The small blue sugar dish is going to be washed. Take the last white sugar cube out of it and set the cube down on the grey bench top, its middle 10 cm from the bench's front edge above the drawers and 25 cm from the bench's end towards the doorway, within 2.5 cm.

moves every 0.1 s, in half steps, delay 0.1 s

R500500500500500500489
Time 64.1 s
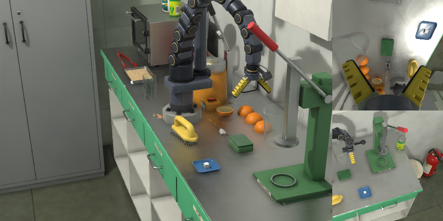C525 R574679676500600500404499472088e554598707

R485510493
R463524481498500499481
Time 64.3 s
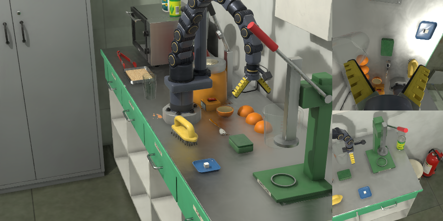C525 R574680675500600499404499472080e554598707

R440538471497500498500
R428544463496500500487
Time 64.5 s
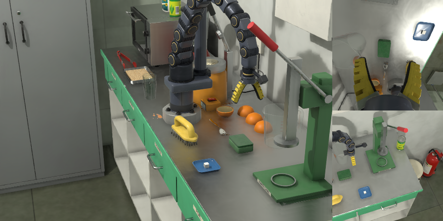C525 R569683673500600499404500472068e551599705

R423548460496500500500
R422550462496500500486
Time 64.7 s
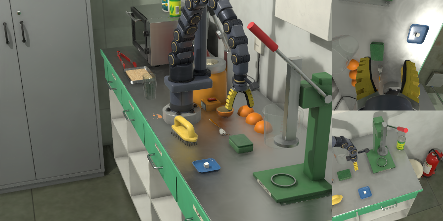C525 R561688669500600497404499472058e547601701

R424550463496500500500
R424552463496500500487
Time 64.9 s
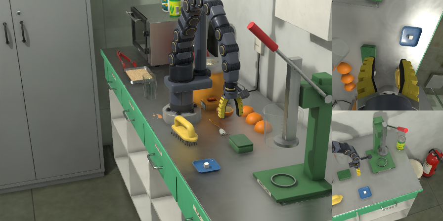C525 R552693665501600496404500472046e541604697

R428560463496500500500
R435566468497500498491
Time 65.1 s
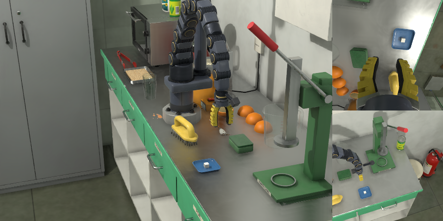C525 R544699661501600495404499472036e535608692

R446574473495500497500
R455582478496500500500
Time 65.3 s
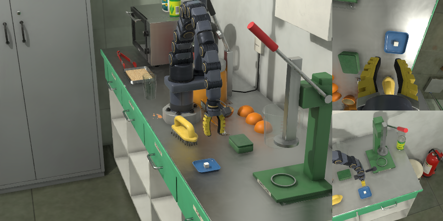C525 R538707657502600494404500472029e530614687

R470578483494500501500
R484568492496500500500
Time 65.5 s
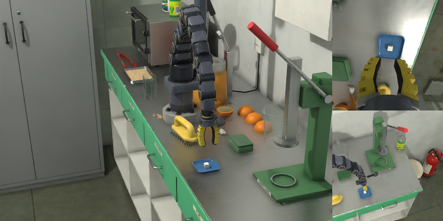C525 R534716655502600492404500472029e526621682

R495544497
R497520501
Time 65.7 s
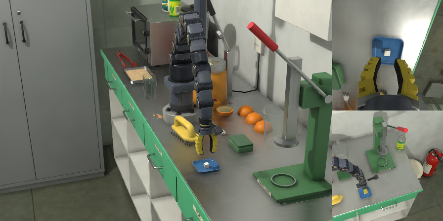C525 R532722654503600491404500472029e525627679

R500504500
hold
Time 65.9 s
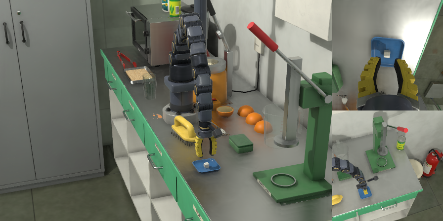C525 R532724654503600490404500472029e525629679

hold
R502510501
R502526501
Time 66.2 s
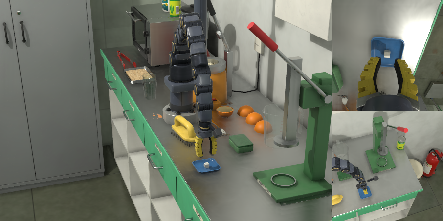C525 R532724654503599490404500472029e525629679

R502536501
R502538501
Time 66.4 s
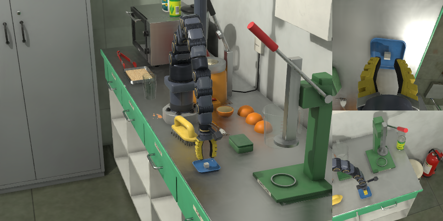C525 R532727654503599490404500472029e526631678

R502534501
R500528500
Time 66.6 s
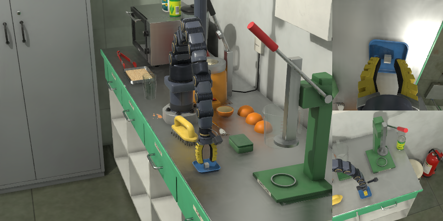C525 R533731655503600491404500472029e526634677

R500516500
hold
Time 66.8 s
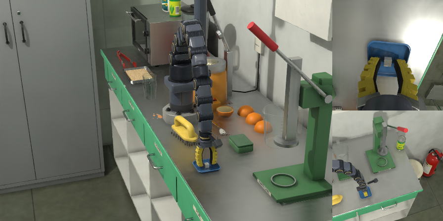C525 R533734655503600491404500472029e526637676

R501500498
R501500498500500500481
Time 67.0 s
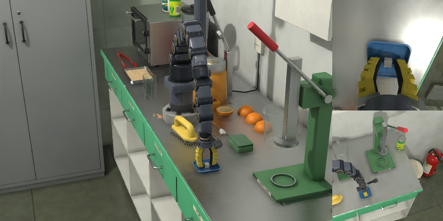C525 R533734655503600490404500472029e526638676

R500500500
hold
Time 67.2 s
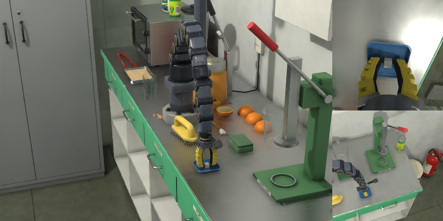C525 R533734655503600491404500472022e526638675

hold
R500496500
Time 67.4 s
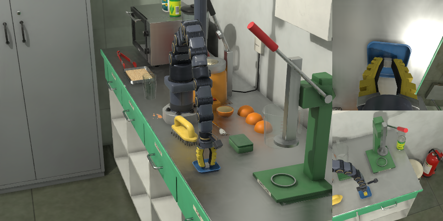C525 R533734655503600491404500471015e526638676

R500478500
R500460496498500499496
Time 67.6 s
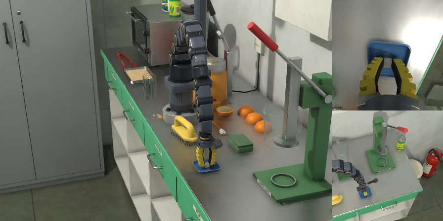C525 R533733655503600491404500471015e526638676

R503452488
R505456482
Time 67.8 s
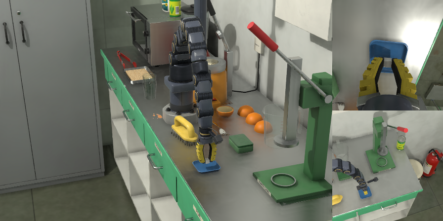C525 R533728654503599490404500472015e526634677

R503474488
R500490496
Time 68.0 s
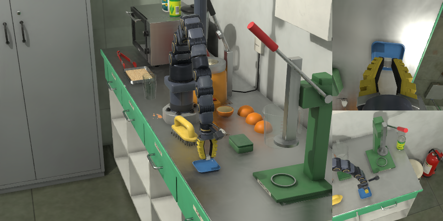C525 R533724652503599490404500472015e526630678

R500500500
hold
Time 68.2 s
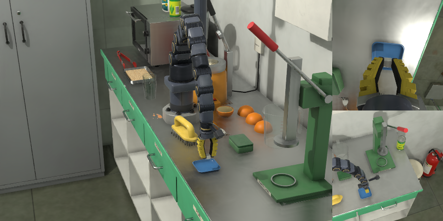C525 R533724652503599490404500472015e526629678

hold
hold
R504498467
